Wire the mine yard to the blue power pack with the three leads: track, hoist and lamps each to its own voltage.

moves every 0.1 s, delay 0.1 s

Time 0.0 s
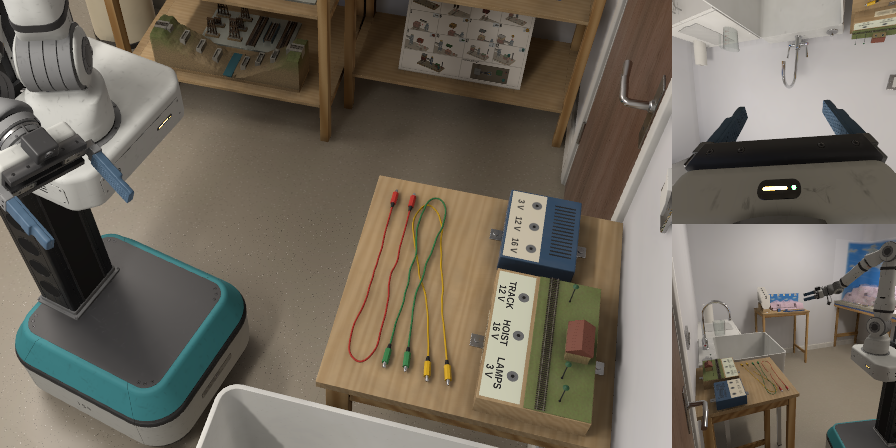C552 R428699405569531434565515574110e383629521

hold
B504500504
B514500514
B526501528
R504501499 B535501540
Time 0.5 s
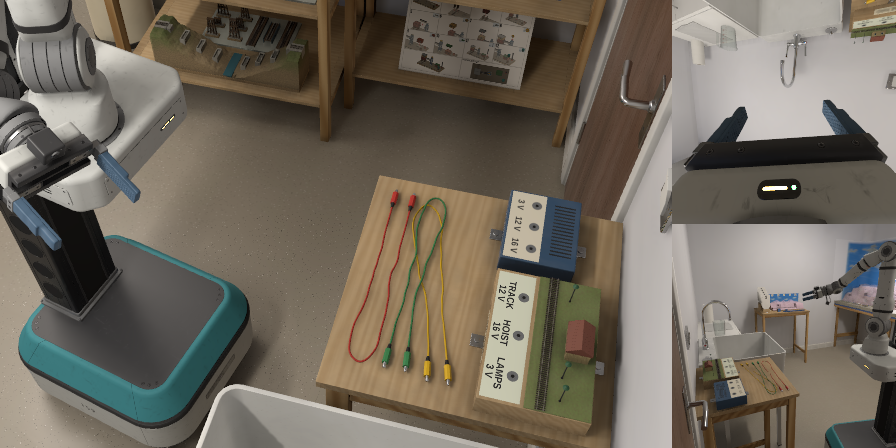C552 R433698404570530435564515575110e385629520

R503501500 B539500546
B537501550
B530501547
B517501535
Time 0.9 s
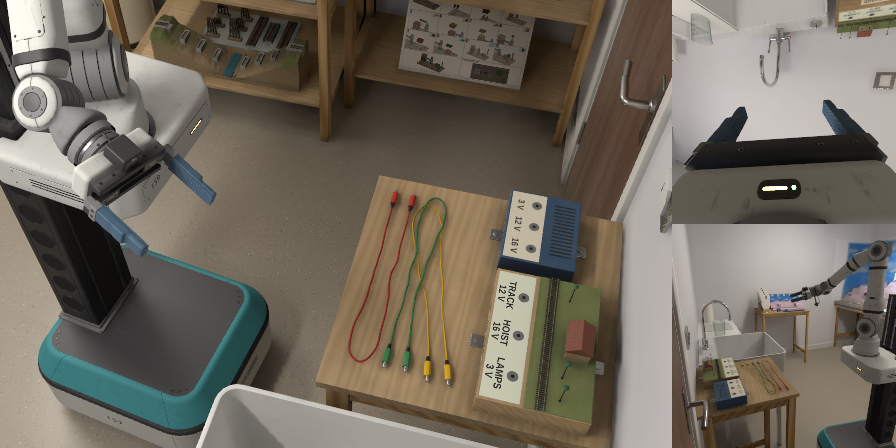C552 R459699404575531441557515581110e400629515

hold
hold
R497499501
R500500499
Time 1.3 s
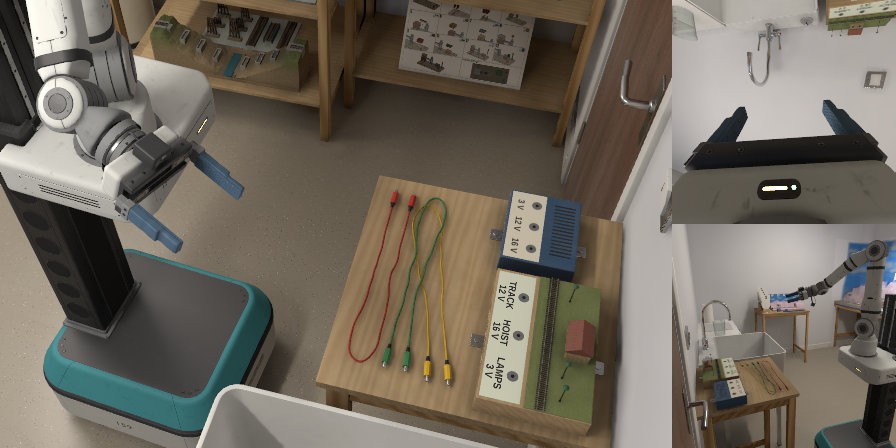C552 R466699405577531444554515583110e404629513

hold
hold
hold
R507504502495494505497 B500500500
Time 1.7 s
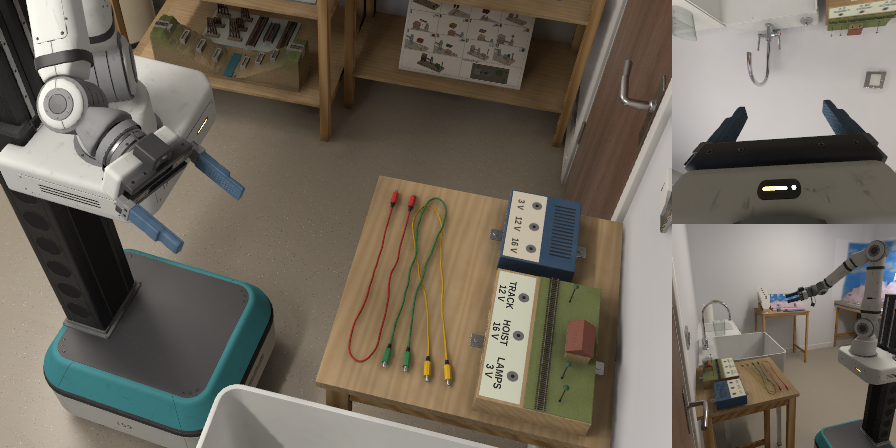C552 R466699405577531444554515583110e404629513

R515509503490487511491
R522513504485481515500
R526516506482476518494
R527517507480474519500
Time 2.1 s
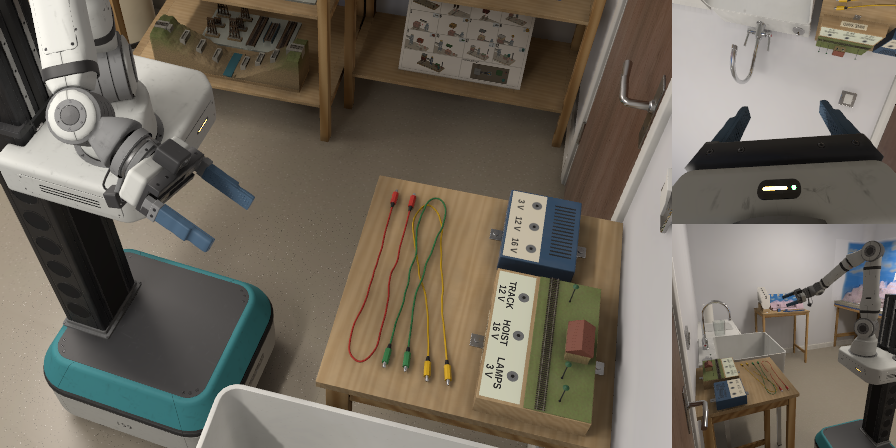C552 R473703407582536456530537588097e405629508

R527518507480474519494
R525518507479473518500
R524518507479473518494
R524519507479473517500
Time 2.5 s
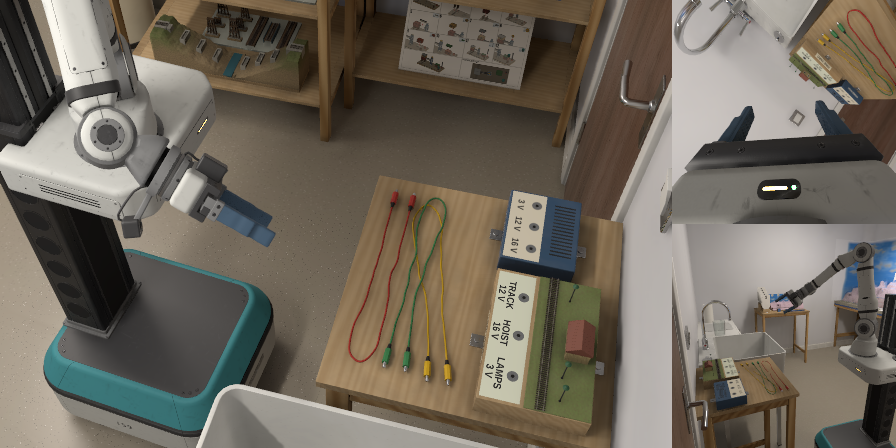C552 R484711410584549477482565574085e409631498

R523519507480472515494
R521519506480471514500
R520519505480471514494
R520519506480470513500
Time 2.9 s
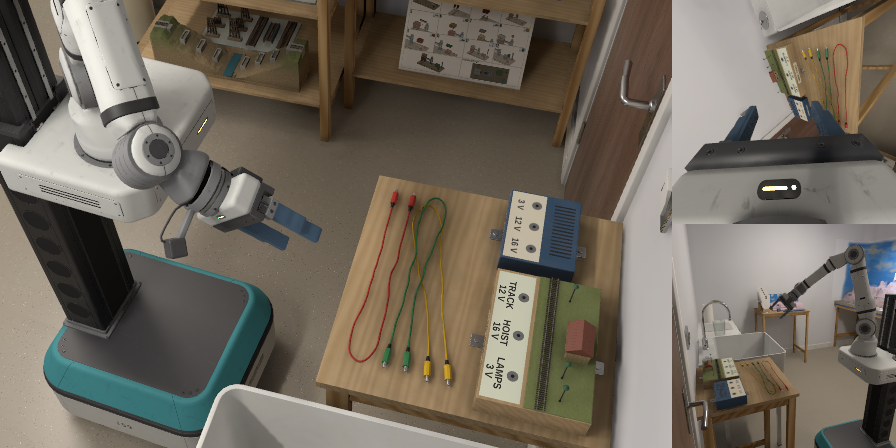C552 R494719412577564494441573534073e415633489

R520519506480470512495
R519520504480470511500
R518520504481469511494
R517519504481469511500
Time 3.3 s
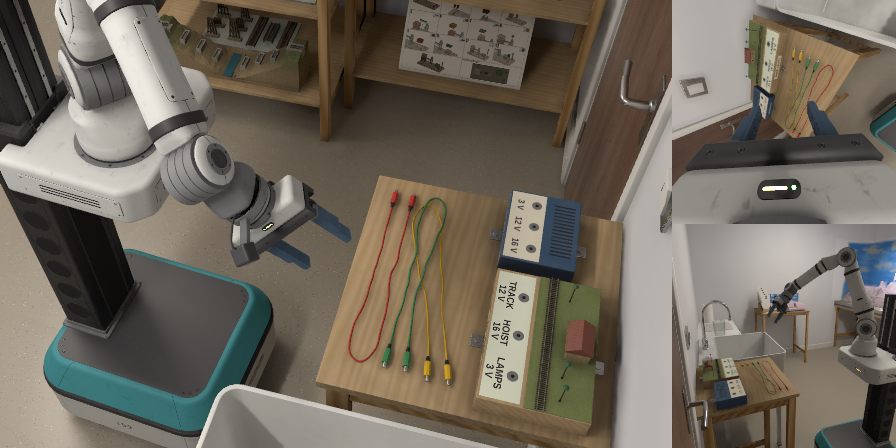C552 R502728414564577506425564481062e422636481

R517519503482469510494
R517519502482468510500
R517519501482467510494
R517518501483467509500
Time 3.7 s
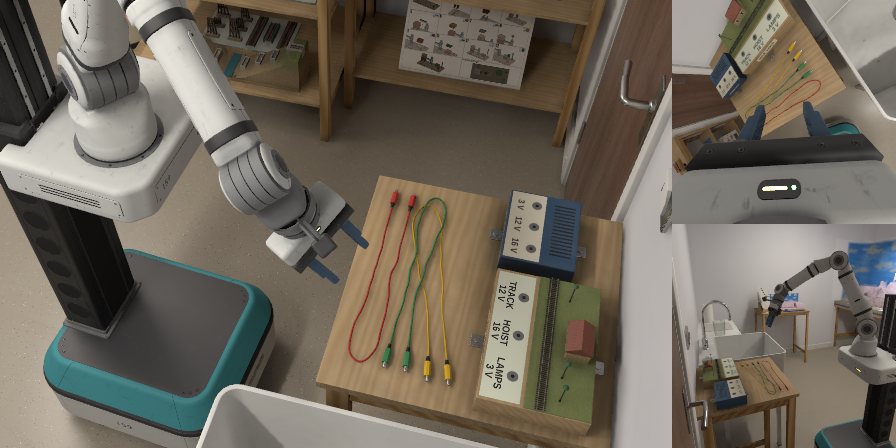C552 R510736415547588510438540432050e431641476

R517517501484468509494
R517517499484467509500
R517517499484467510495
R517517498485467510500
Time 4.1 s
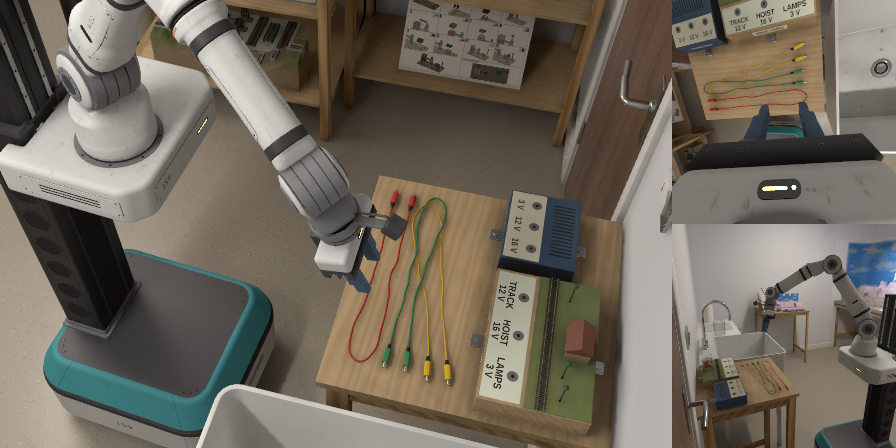C552 R517744415529595507477514404038e441646472

R518516498485466510494
R519515498485466510500
R519515498486467510495
R520514497486467511500
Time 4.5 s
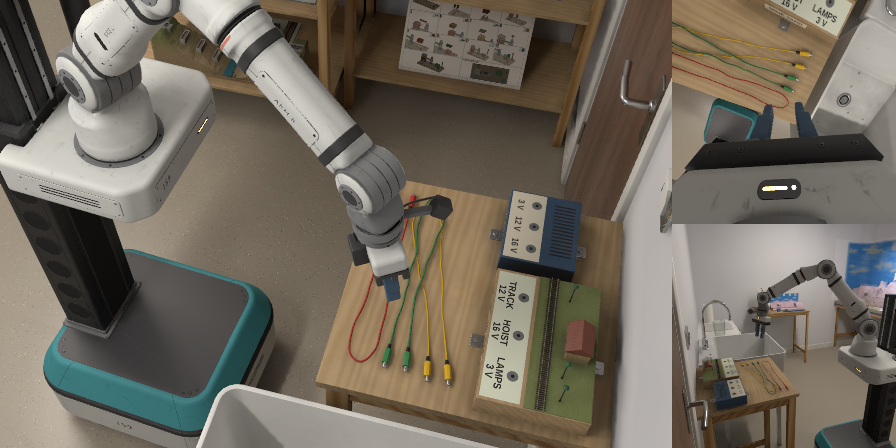C552 R525751414513599496528492404027e452652471

R521514496486466511500
R522513497486466512500
R522512497486467512497
R523511497487467513500
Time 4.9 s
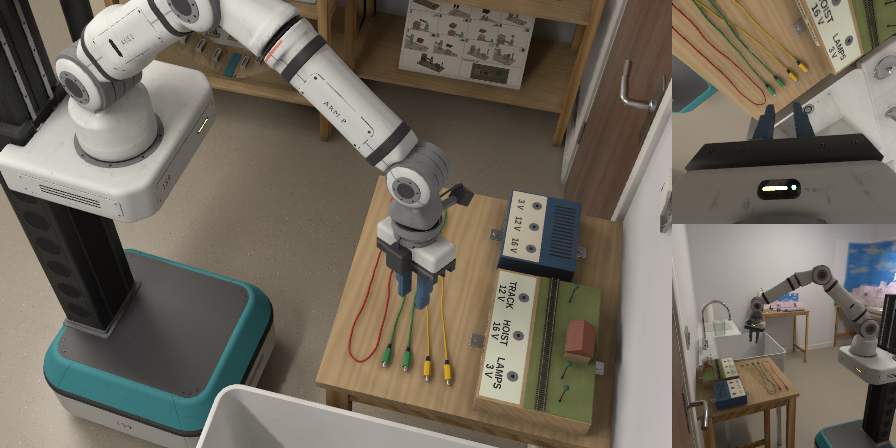C552 R534757412502598479573485433023e462659472

R524511497487467513500
R525511497486467513500
R524513497487469513500
R518526494491478509500
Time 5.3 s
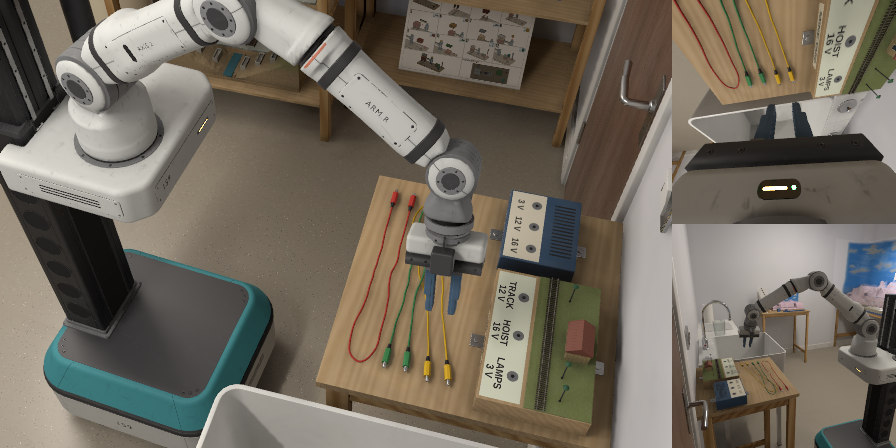C552 R543761411498593462596492474023e472666475

R511540491494487505500
R503540490
R500529492
R499516494
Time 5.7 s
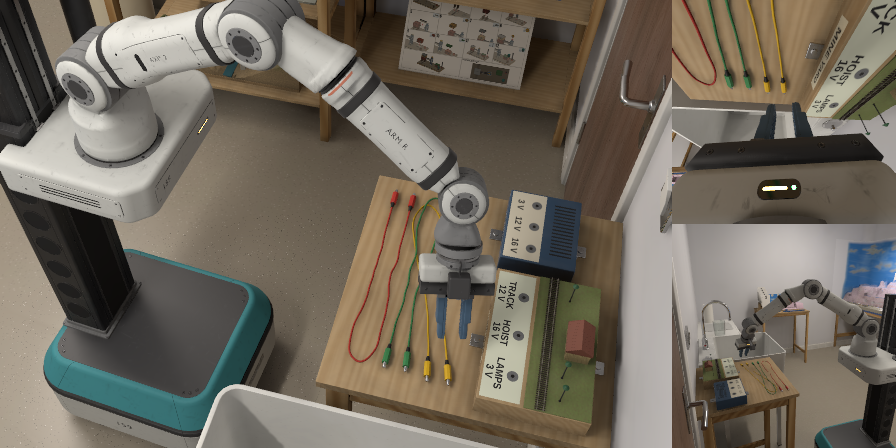C552 R549777408498588453600500497023e479676473

R499509496500500500500
R500504498
R500502499
hold
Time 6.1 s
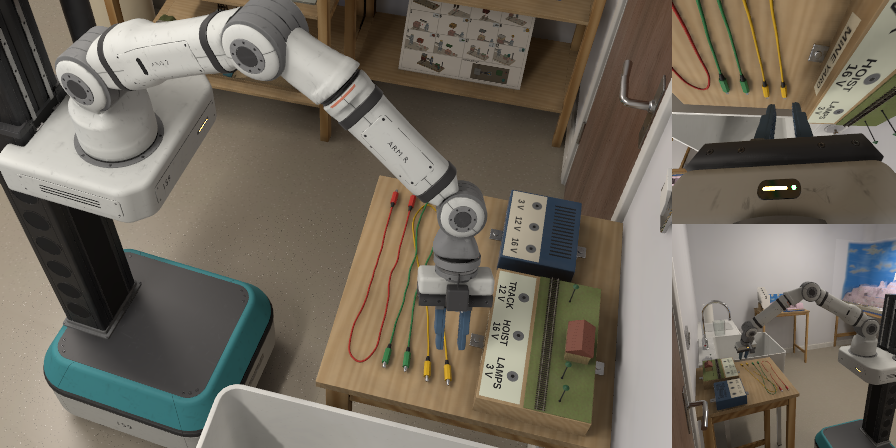C552 R549780406498588453600500497023e480680471

hold
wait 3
R500510498
R500521496500499499500
R500526492
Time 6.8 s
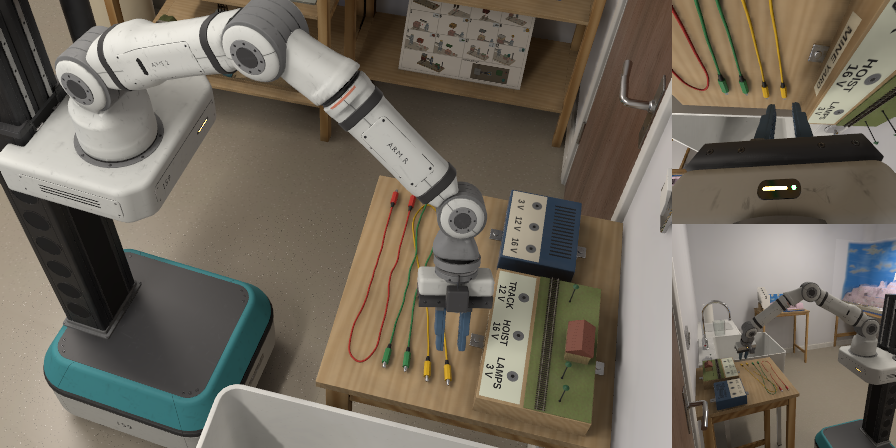C552 R549782406498588453600500497023e481681471

R500523490
R500517492
R500510495
R500504498
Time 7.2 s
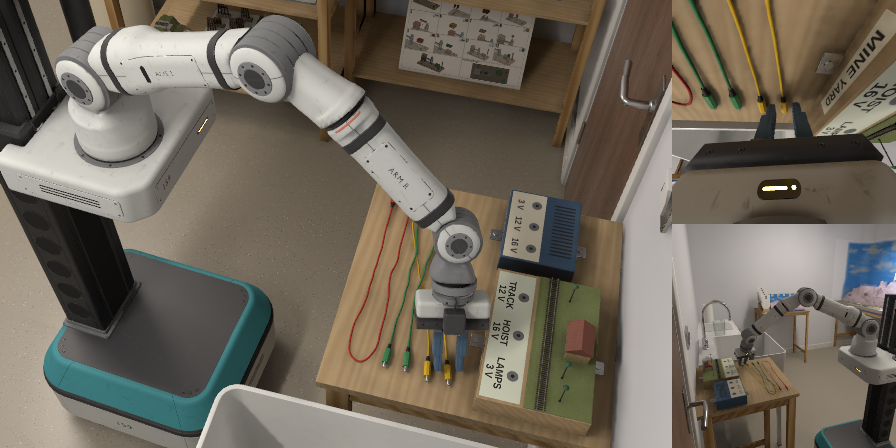C552 R549792402499588453600500498023e483687468

R499502499
hold
hold
R500500500500500500477
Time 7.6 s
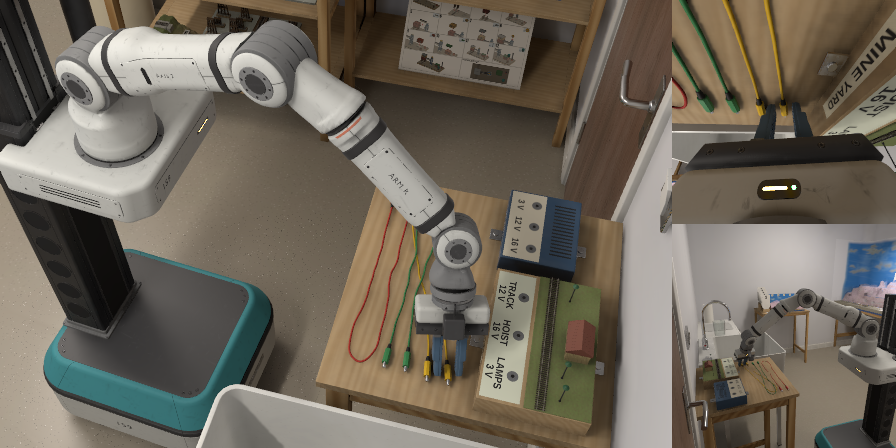C552 R549793401500588453600499498023e483688467

hold
hold
hold
hold
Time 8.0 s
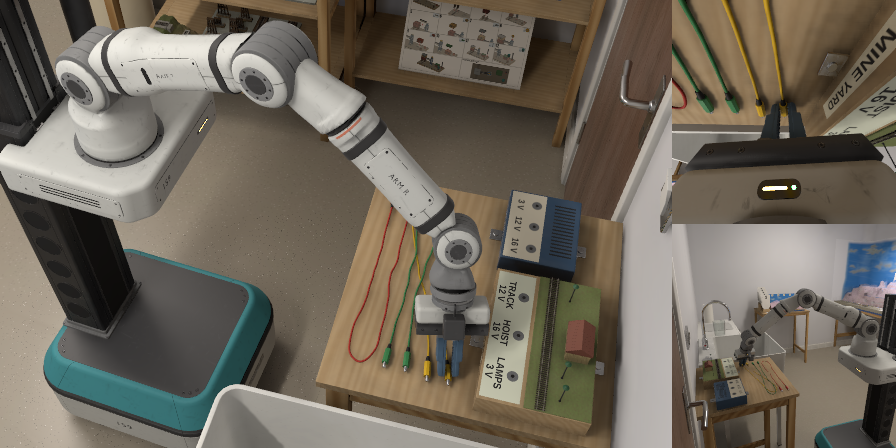C552 R549793401499588453600499498011e483688467

hold
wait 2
R501486501504502498500
R503473502508505495500
R507463506513509490500
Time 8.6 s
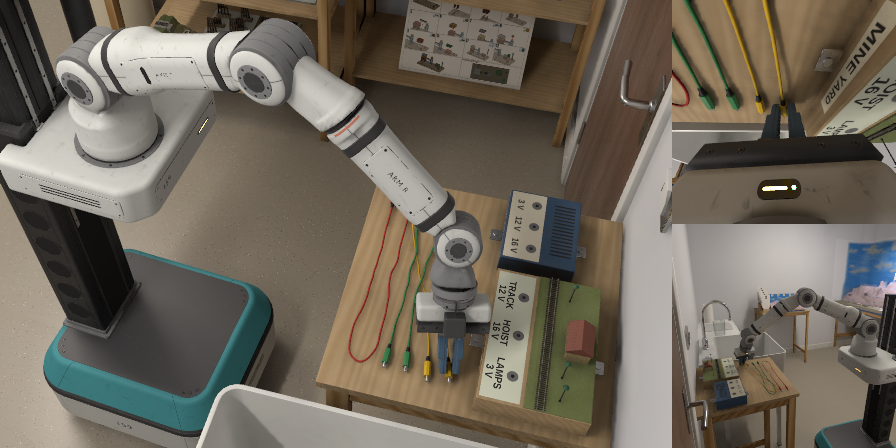C552 R549790402500590457600497495010e483687467

R512461510517512487500
R515465513519514486500
R516473515520514486500
R518481516520514485500
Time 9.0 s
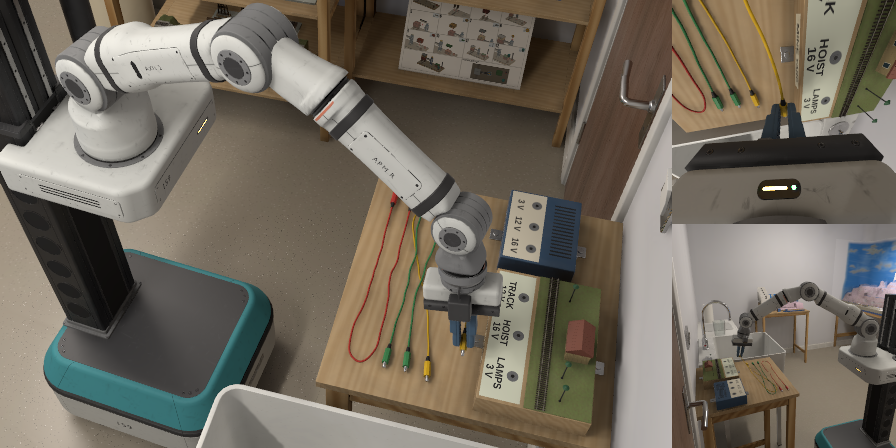C552 R555775406512597479595483475010e477680466

R518486516520514485500
R518488517520514485500
R518488517520514485500
R517489517520514485500
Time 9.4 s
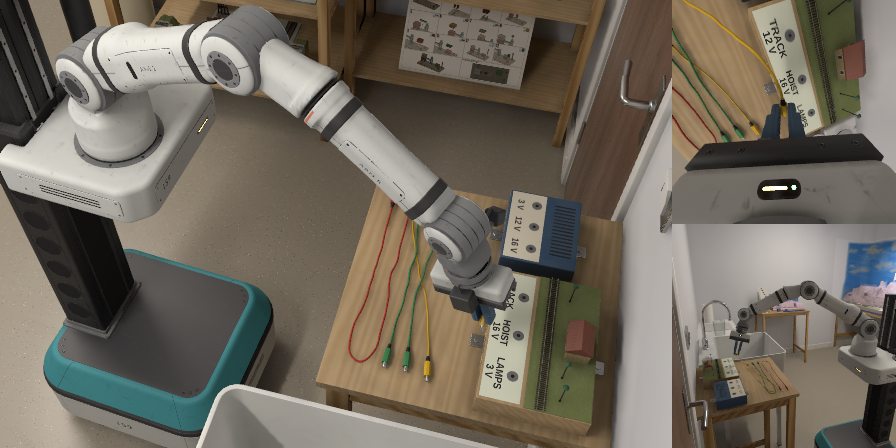C552 R563769413532595503582474449010e474679463

R517489516520513485500
R516489516520513486500
R516490516520514486500
R517492516520514485500
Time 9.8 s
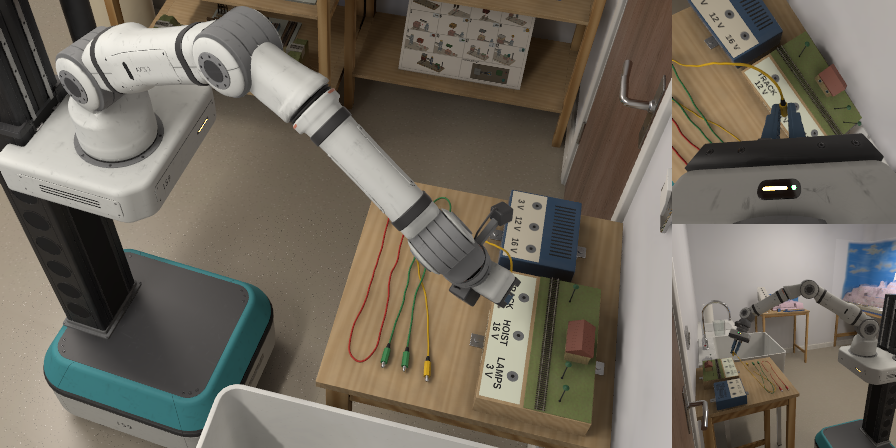C552 R570764420553582520564477426010e472677461

R517496516520514485500
R518501516520514485500
R519505515519513486500
R516506513516511488500
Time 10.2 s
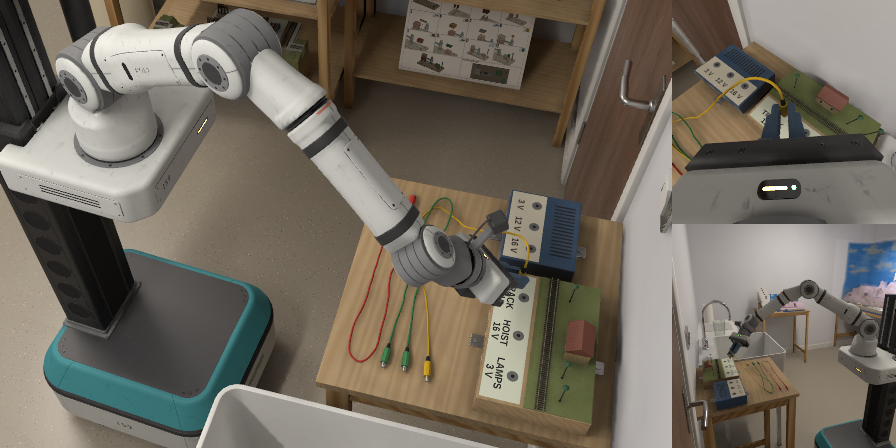C552 R578763427574561528542490410010e472678460

R512506509513509490500
R507506505508506494500
R503506503
R501504501
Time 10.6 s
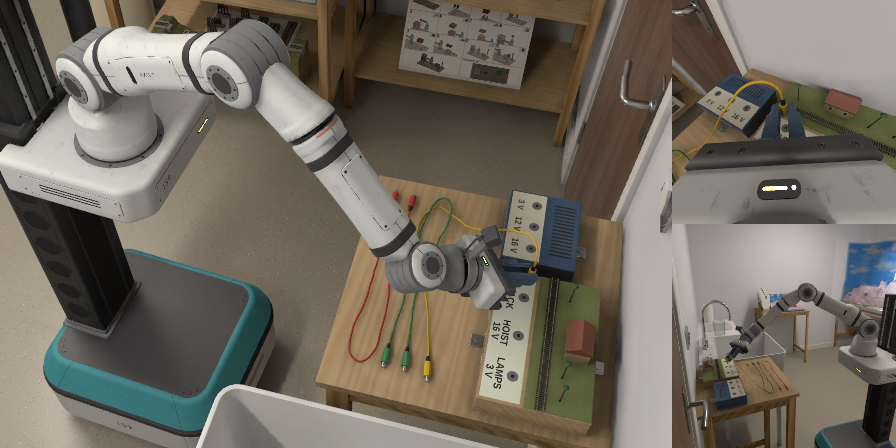C552 R582766431584547527531500405010e474682459

R500503500
hold
hold
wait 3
R499509501
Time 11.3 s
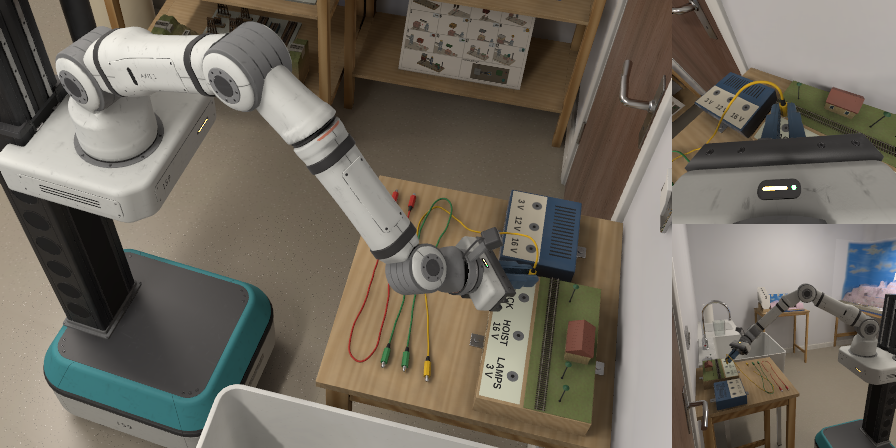C552 R582767431584547527531500405010e475683459

R499519501
R500523501501500500500
R501520500
R500516501
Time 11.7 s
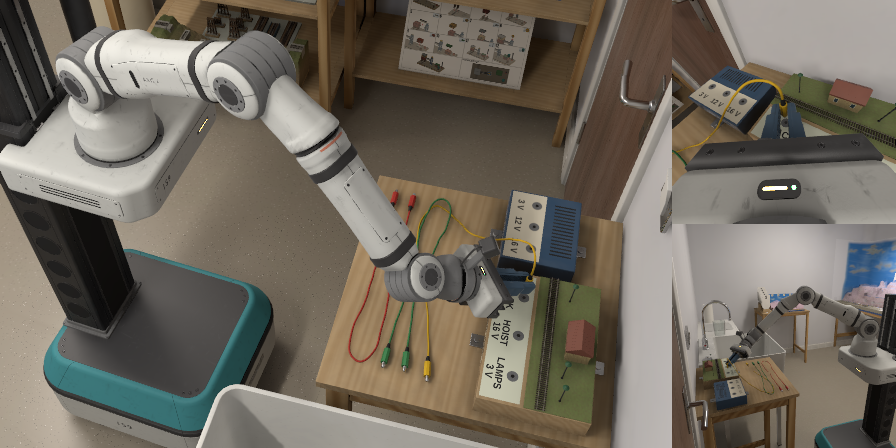C552 R582774431584547528531501405010e476687458

R499512500
R499511500
R499513500
R499517500
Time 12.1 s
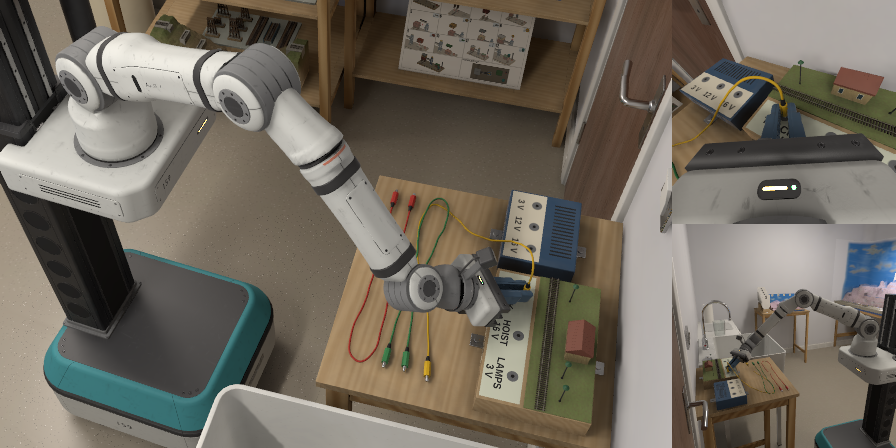C552 R582779431584546528531501405010e478691457

R500520500
R499516500
hold
R499510500
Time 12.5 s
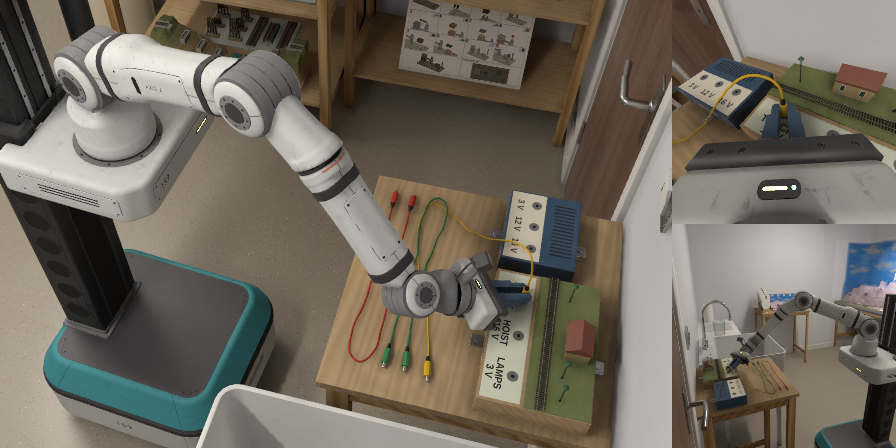C552 R582781431585544528531500405010e478693456

R499503500
R499499500
R499496500
hold
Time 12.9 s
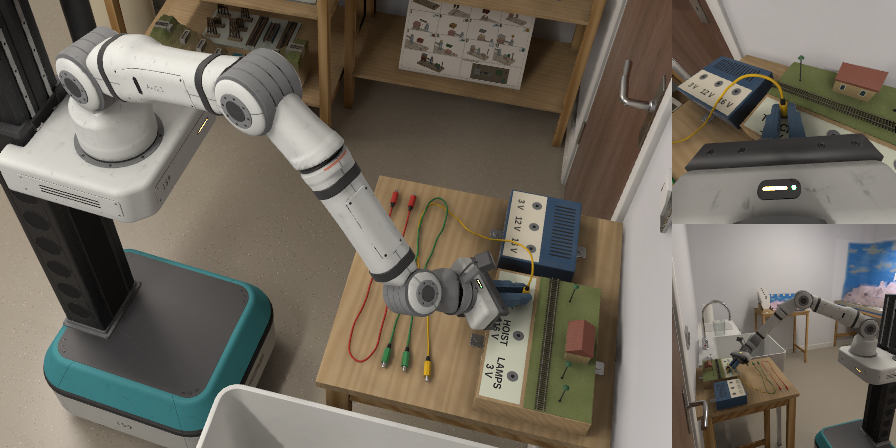C552 R582781431584546528531501405010e478692457

R499496500
R499496500500500499500
hold
hold
R499496500500500499513
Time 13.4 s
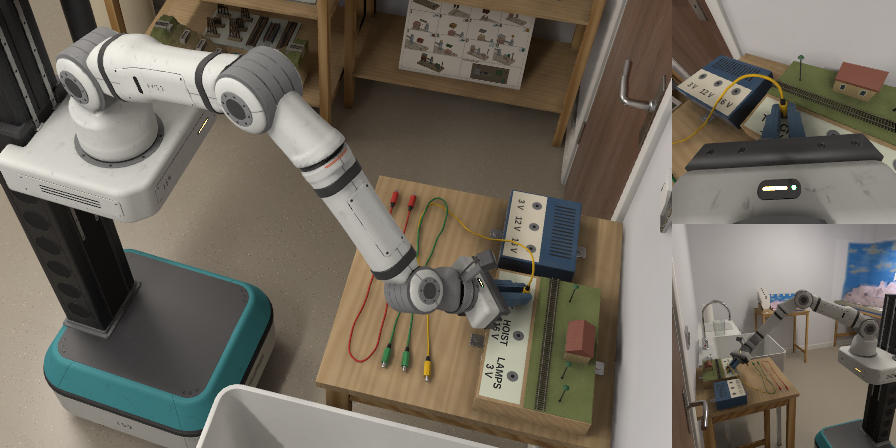C552 R582781431584547528531501405010e478691457

hold
hold
hold
R498500500500500501500
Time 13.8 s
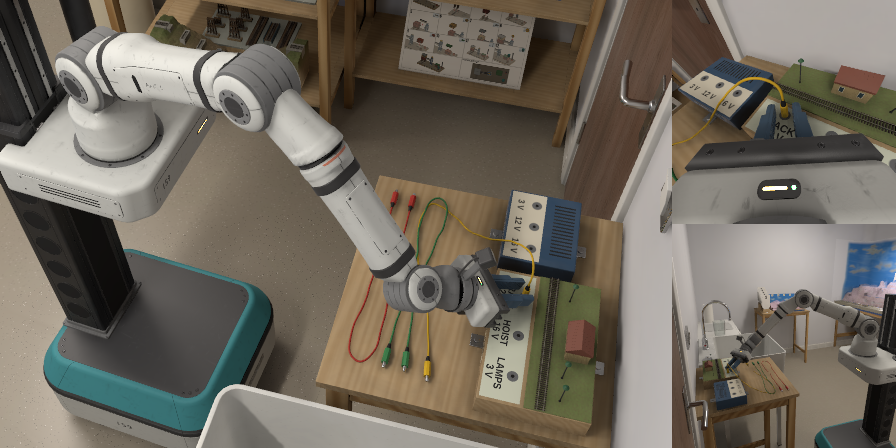C552 R582780431584547527531500405023e478690457

R490492497497498503500
R480483494493495505500
R473479490488492509500
R470480488484489513500
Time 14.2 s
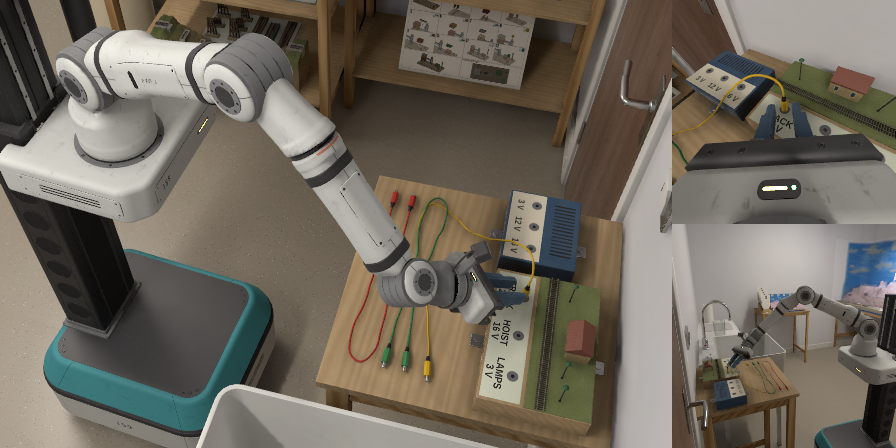C552 R576775429580553528536496407023e475686457

R472487486482487515500
R476493486481486516500
R479497487480486517500
R480497489480487517500
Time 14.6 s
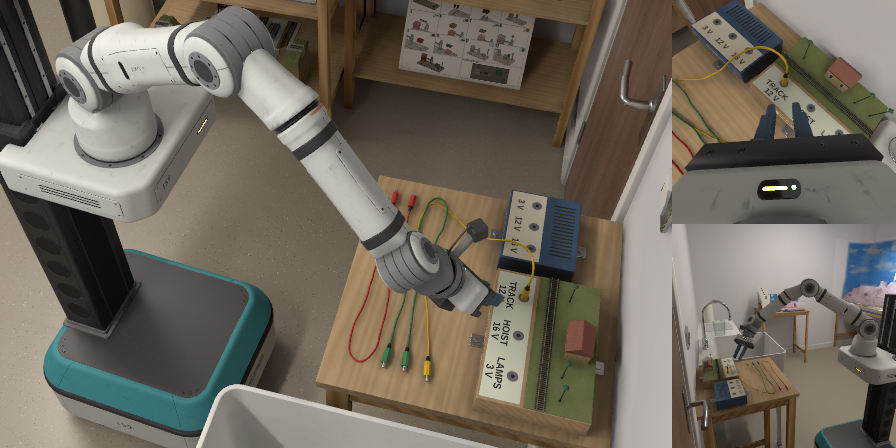C552 R566770424563573525553483417023e469676459

R480497490480487517500
R480498490480486516500
R481499490480486516500
R481500492480487517500
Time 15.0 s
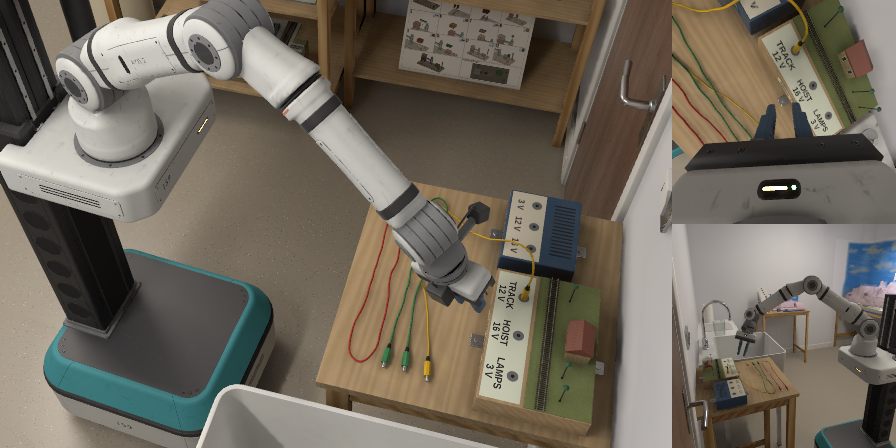C552 R556769419536593509575476439023e469672463

R481500493480487517500
R481500494480486516500
R481501494480487516500
R482502494480487516500
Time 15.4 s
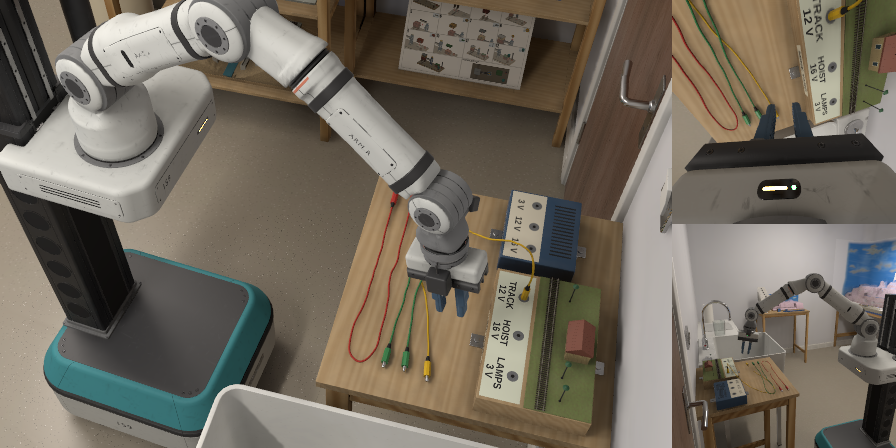C552 R548769416514598485591482462023e471669469

R484509492481487516500
R487516491482487516500
R492523491486490512500
R497524491491494507500
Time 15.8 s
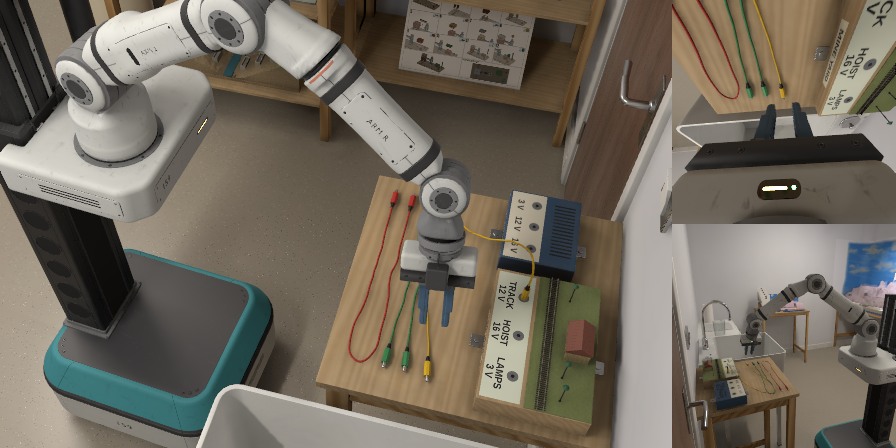C552 R542774412497592460599496484023e474670474

R499518493495497503500
R499511496
R499505498
hold
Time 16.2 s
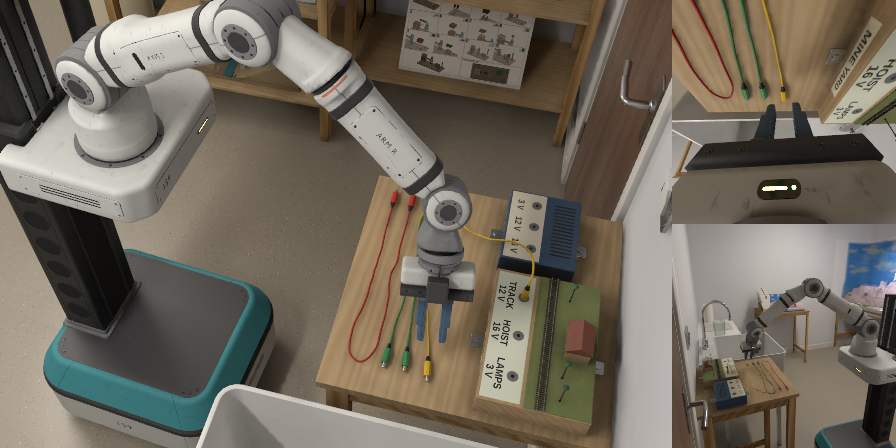C552 R541781410495589454599499488023e478675473

hold
R500500500
hold
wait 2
R499509495500500501500
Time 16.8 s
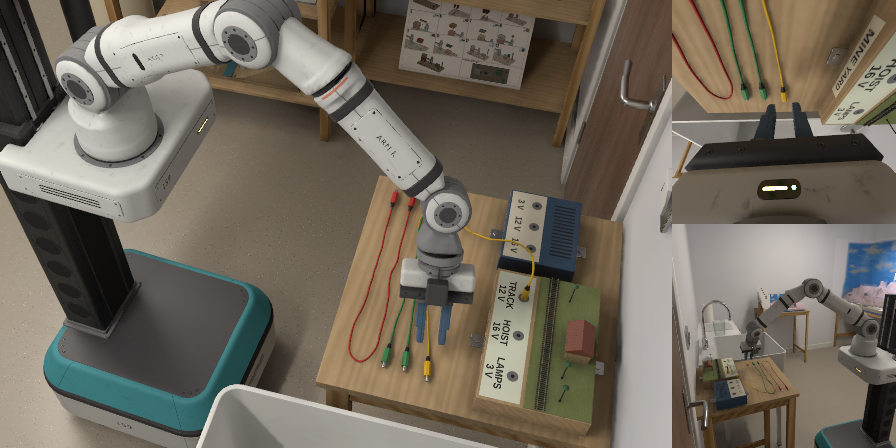C552 R541781409495589454599499488023e478675473

R498519490
R499524487
R499522487
R498516491
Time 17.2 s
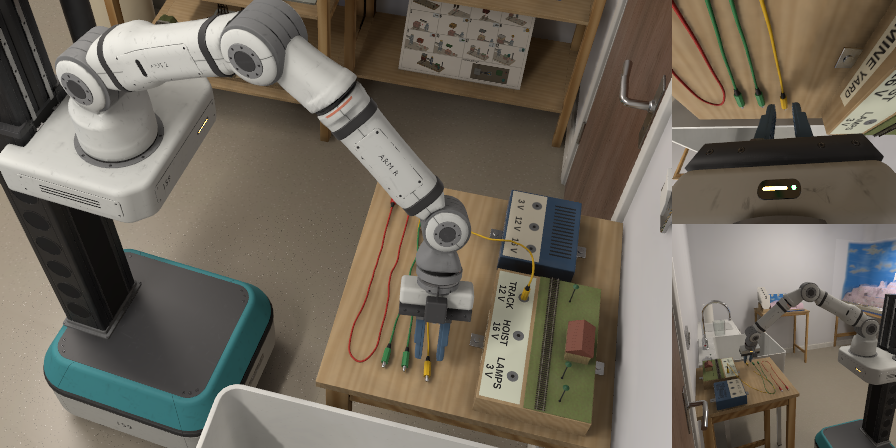C552 R541789405494589454599500488023e480680470

R499510494
R499505498
R500502499
hold
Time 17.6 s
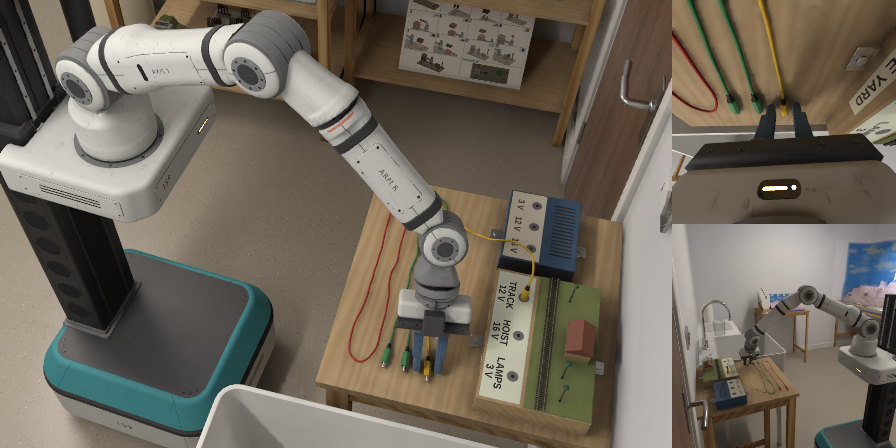C552 R541793403494589454599500488023e481684467

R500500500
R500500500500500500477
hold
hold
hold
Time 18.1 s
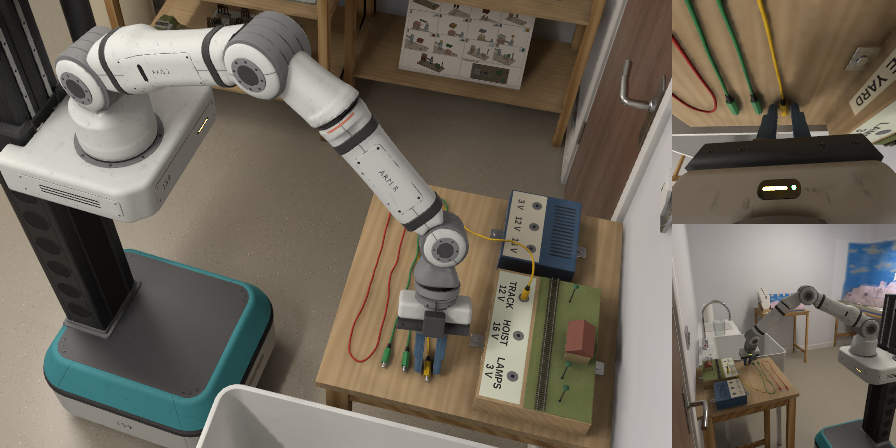C552 R541793403494589454599500488014e481684467

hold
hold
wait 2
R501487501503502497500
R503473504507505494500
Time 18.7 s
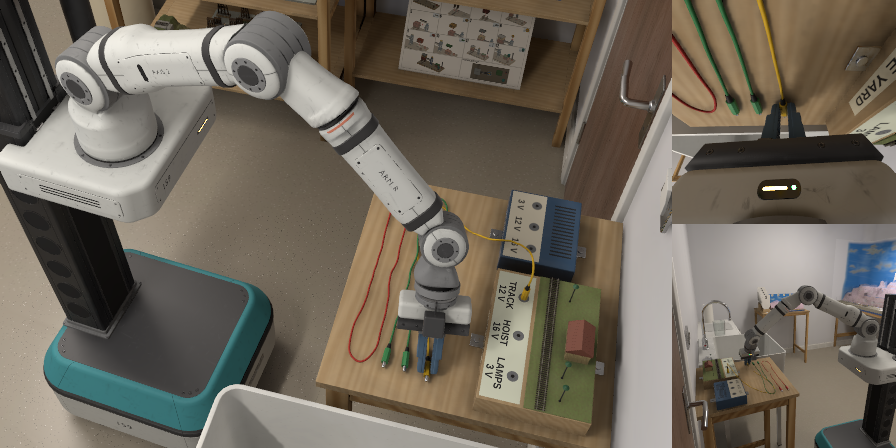C552 R541793403494589455599500487010e481684467

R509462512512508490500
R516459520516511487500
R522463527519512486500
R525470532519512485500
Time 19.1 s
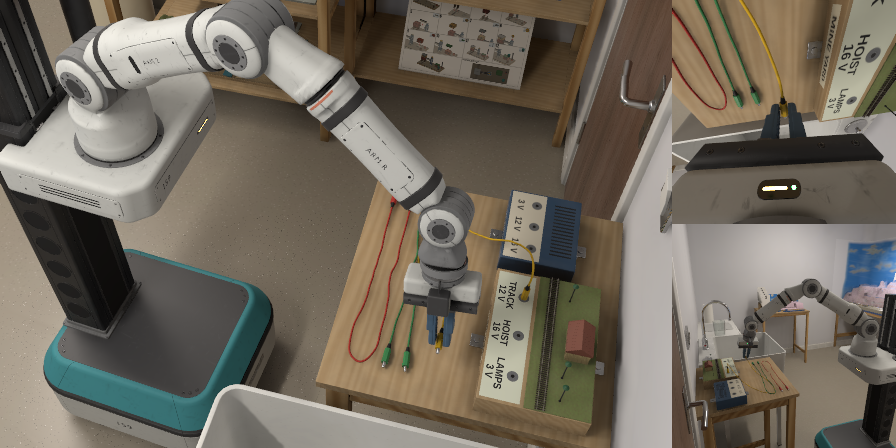C552 R546777409504596472595488473009e476676468

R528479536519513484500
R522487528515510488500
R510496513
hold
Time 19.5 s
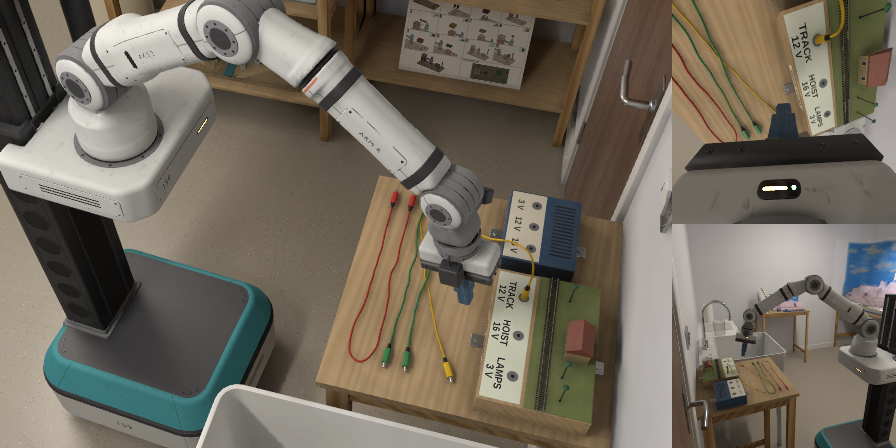C552 R556769421520598493587479455000e473671470

hold
hold
R498499497497496502510
R496499493493491504517
R493499490489486507500
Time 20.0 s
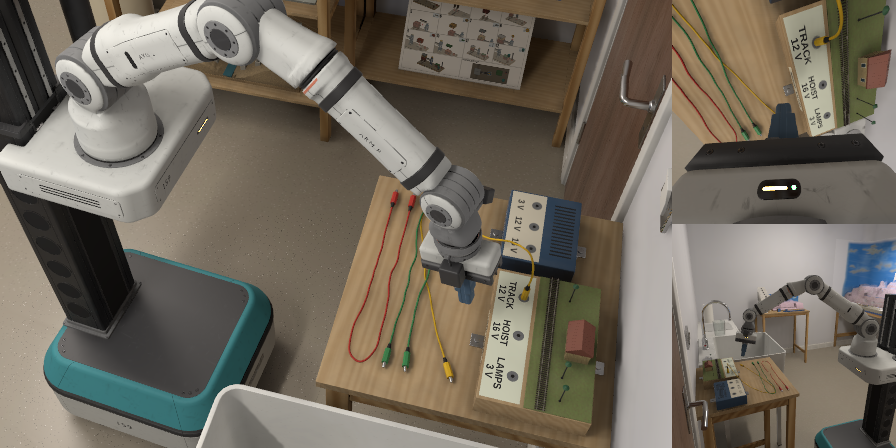C552 R555769421519598492588479457001e473671470

R491499487486483508512
R491499487485482509500
R490499489485482509500
R490499491485482509500
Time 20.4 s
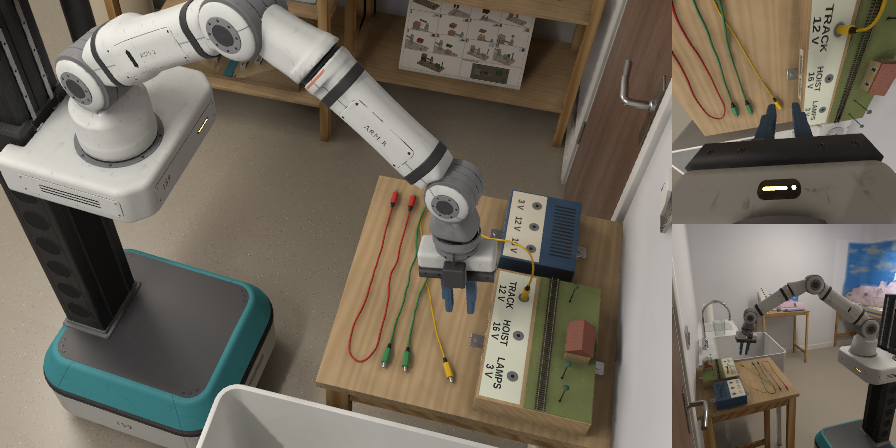C552 R552769416512597478597484482022e474671472

R489502493485482509500
R492514492487484507500
R496525490491488506500
R499526490495493504500
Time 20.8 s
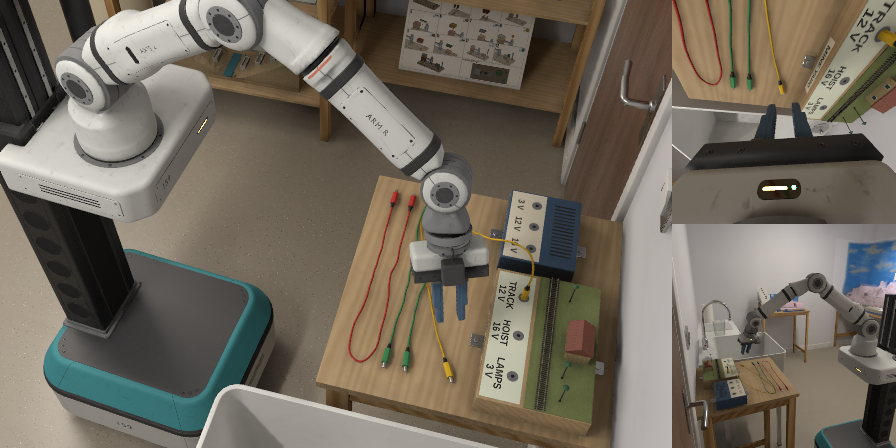C552 R548771412508591460599496511022e474669474

R501520493497497501500
R500511496
R500506497
hold
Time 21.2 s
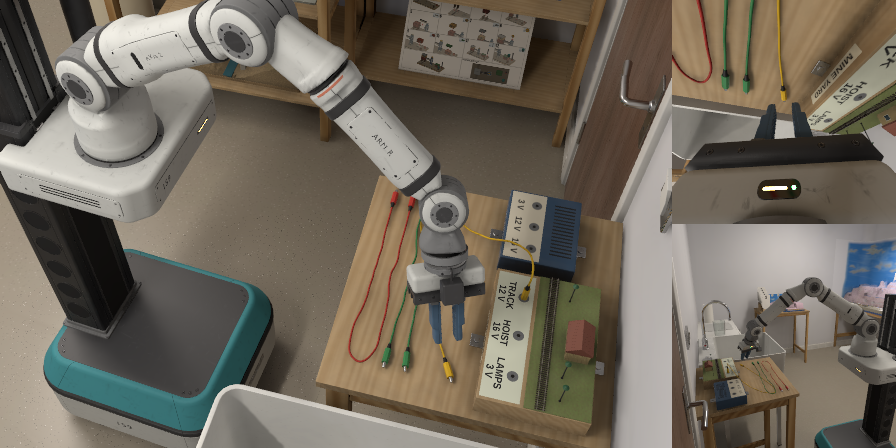C552 R548780409508589456598500518022e477674472

R500502499
hold
hold
hold
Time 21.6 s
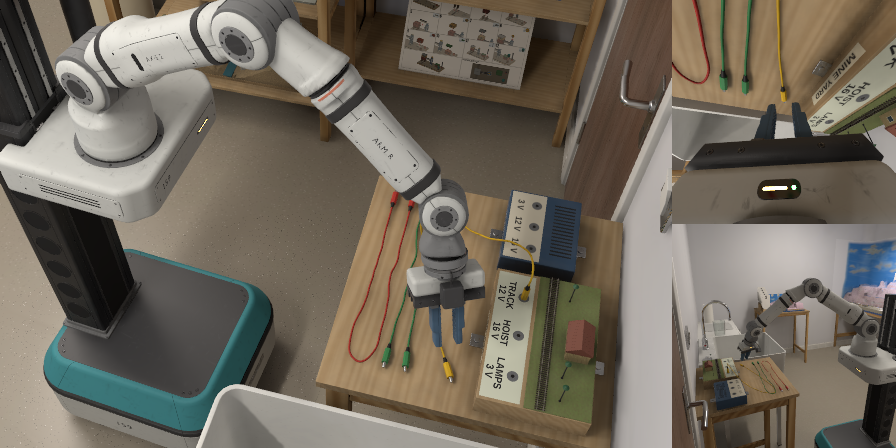C552 R548781408508589456598500518022e477675472

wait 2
R501509495
R501519491500500501500
R502525488
R502524489
